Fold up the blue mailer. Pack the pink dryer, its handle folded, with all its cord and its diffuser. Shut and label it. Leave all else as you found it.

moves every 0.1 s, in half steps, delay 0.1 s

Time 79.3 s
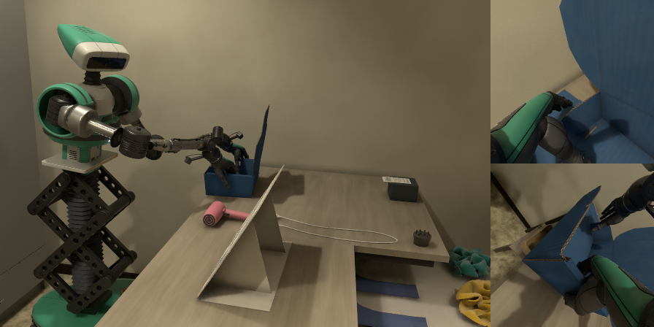C516 R487659716546587482522509597018t515534623i521566625m504568624r488565622l472568609e404598643 L503657785532595497453513413096t515512623i521398625m504394625r487393622l472397603e398637792

R500500498519490497500t502512496i500489497m500497500l501498500
R500500498515492498500t502513496i500488496r500498500
Ri500487496m500497499 Li500496499
Rt502514496i499486496m500497499l500499500
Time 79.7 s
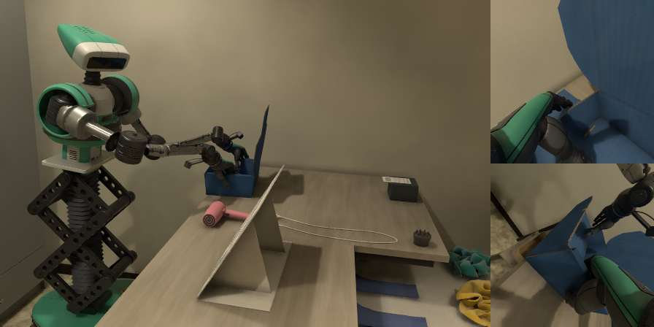C516 R487659716548587494516498599012t515538622i521565625m504566624r488565622l473566609e402601640 L503657785532595497453513413096t515512623i521398625m504394625r487393622l472397603e398637792

Rt502514495i499485495m500496499r500496499l500499500
Rt502515495i499485495m500496499l500498500
Rt502515494i500485494r500495498l500498500
Rt502513495m500498499l500498500
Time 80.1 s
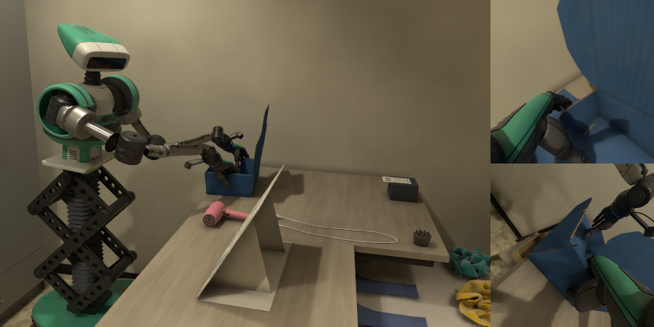C516 R487659716548588494516498599005t515542622i521561624m504563623r488563621l473564609e402601640 L503657785532595497453513413096t515512623i521394624m504394625r487393622l472397603e398637792

R498498500i499486495r500496499
hold
Rm500498500l500499500
hold
Rt503514495r501496499
R500498500t503517493i500484494m500497499r501495498
Rt504522490i500482492m500496498
Rt503519492i500486495
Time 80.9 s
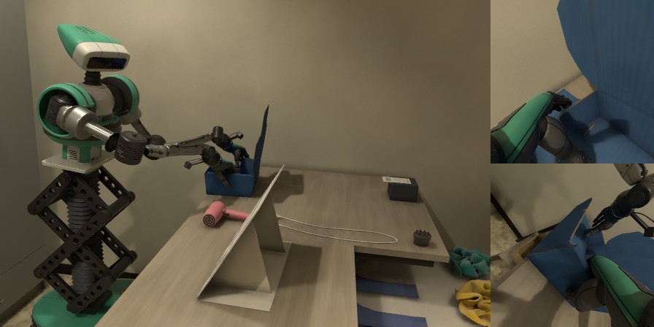C516 R487659716548588494516498599004t515542622i521560624m504561623r488561621l473562609e402601640 L503657785532595497453513413096t515512623i521394624m504394625r487393622l472397603e398637792

Rt502512496i500490496m500499500r500497499
R500502500498502500500t501507498i499492497m500501500
R500504502t501503499i499494498m500501501r500498499
R498506501498502500500t501501499i499495498m500502500
R498510500t501499500i500497499m500502501r500499500
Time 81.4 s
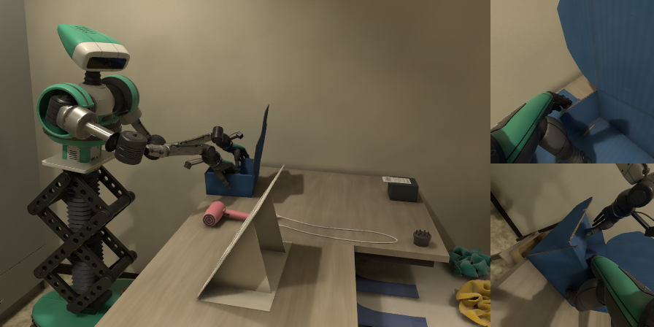C516 R487659716548587493516499599006t515540623i520560624m504563624r488561621l473562609e402601640 L503657785532595497453513413096t515512623i521394624m504394625r487393622l472397603e398637792

R498514500
R499516498t501501500i500497499r500501500l500499500
R500516498r500499500
R500514498i500498500
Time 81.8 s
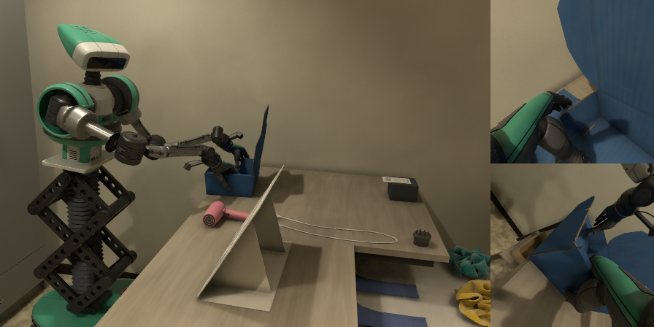C516 R487661717548587493517499599008t515538623i520559624m504564625r488561621l473562609e402602641 L503657785532595497453513413096t515512623i521394624m504394625r487393622l472397603e398637792

R500516498r500501500
R501518496i500499500r500499500
R501522496
R501526496498500500500t500502500r500500501
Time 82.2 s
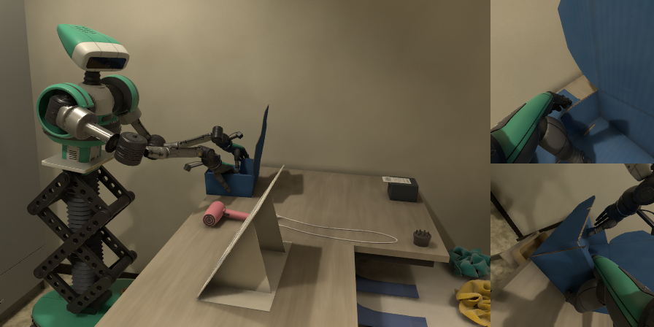C516 R487662717548588493517499599009t515537623i521559624m504564625r488561621l473561609e402602641 L503657785532595497453513413096t515512623i521394624m504394625r487393622l472397603e398637792

R501530496
R501534494t501504499i500501500r500499500
R501534494
hold
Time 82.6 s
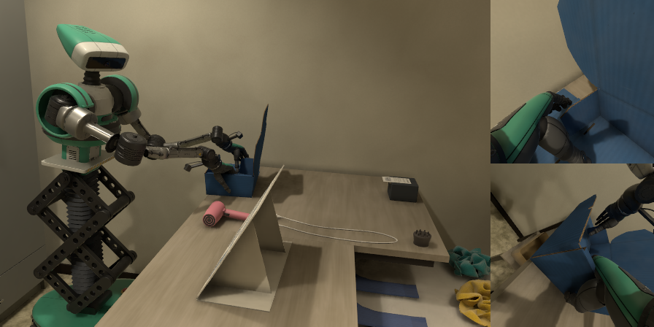C516 R487663717547588493517499598010t514536624i520559624m504564625r488560622l473561609e402603642 L503657785532595497453513413096t515512623i521394624m504394625r487393622l472397603e398637792

hold
hold
R502530492
R502526492t502502499i500502500m500501500r500501500l500501500e497502495
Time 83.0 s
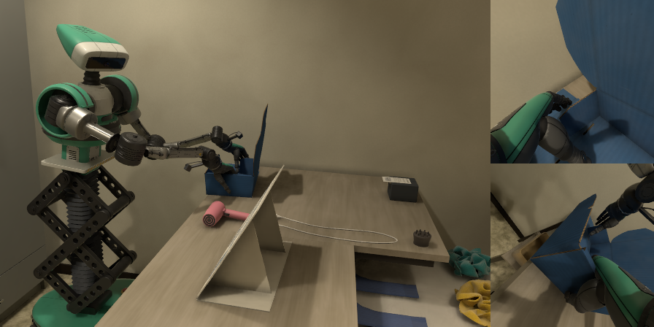C516 R487663717546588492517499598011t514536624i520560624m504564625r488560622l473561609e403603642 L503657785532595497453513413096t515512623i521394624m504394625r487393622l472397603e398637792

R501520494495500497500t501494500i500506501m500504500r500507500l500507500
R503512497490504498500t501487501i501511502m500507501r500509500l500509500
R502498500485506496500t501486501i501510501m500507501r500510500l500510500
R501484502480510497500r500507500l500508500
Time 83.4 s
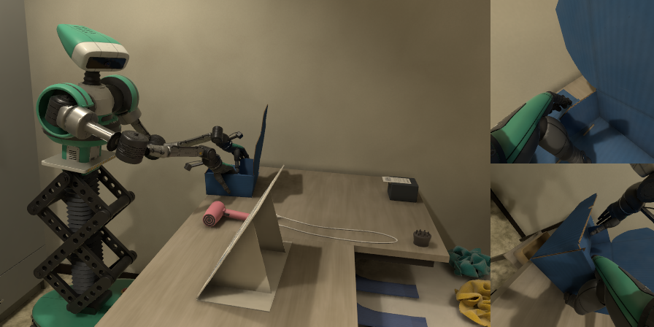C516 R487663717545589488519503598025t515529624i521568626m504569625r488567622l473568609e404600643 L503657785532595497453513413096t515512623i521394624m504394625r487393622l472397603e398637792

R503470505478512498500
R500464508480512499500l500502500
R499474506i499499500
hold
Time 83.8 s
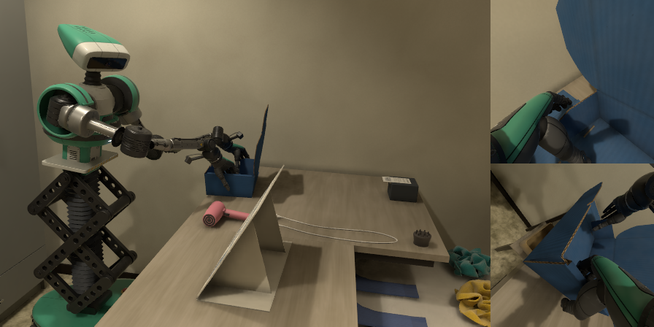C516 R487658717543586473526517595036t515522625i522573626m504572626r488572622l473574609e407595647 L503657785532595497453513413096t515512623i521394624m504394625r487393622l472397603e398637792

R501500496498500500500i499498500
hold
hold
R500500500i500497500
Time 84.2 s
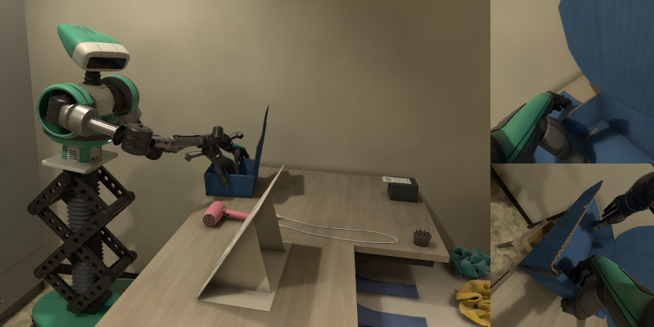C516 R487657717544585472526518595036t515521625i521573626m504572626r488572622l473574609e407595647 L503657785532595497453513413096t515512623i521394624m504394625r487393622l472397603e398637792

Ri500497500
Rt500501500i500497499
hold
hold
Ri501497499
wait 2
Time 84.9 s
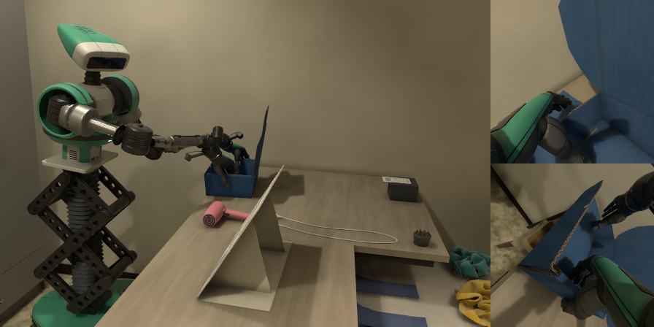C516 R487657717544585472526518595035t515522625i521572625m504572626r488572622l473574609e407595647 L503657785532595497453513413096t515512623i521394624m504394625r487393622l472397603e398637792

Ri500498500
Rt499501499
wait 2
Ri499499500
Rt500499500
hold
Rt500499501
hold
Rt501500501
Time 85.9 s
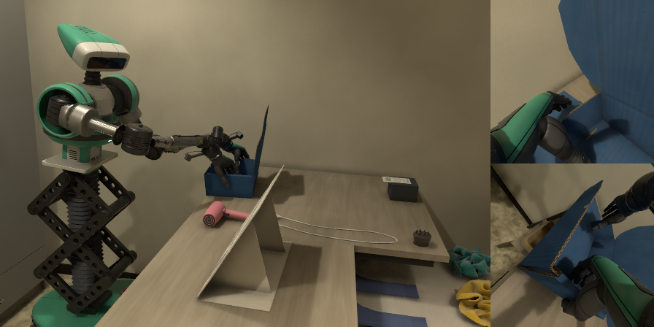C516 R487657717544585472526518595036t514521624i521571625m504572626r488572622l473574609e407595647 L503657785532595497453513413096t515512623i521394624m504394625r487393622l472397603e398637792

R503500497t501500500i501500500m500495500r500495500l500496500
R511500490500496500500m500494500
R517502484500494500500r500495500l500495500
R519502482500494500500t500504500i500499500m500499500r500496500l500495500
R517502484500496500500t500509499i499496500m500499499
